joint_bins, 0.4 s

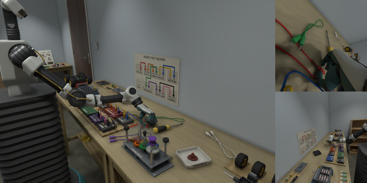R joints 37 19 51 -23 -68 34, 547 -525 2, -26 -27 -93, 72 -70 0, 8, tips 18 30 106, 18 63 108, 6 43 74, -10 40 66, -22 39 59. Torso joints 341. Base. Camera -43 -1287 533, 54 78 -31, 82 -57 -3

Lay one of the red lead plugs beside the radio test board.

123 133 134 133 128 126 22 128 128 128 128 128 128 128 128 128 128 128 128 128 128 128 128 128 128 128
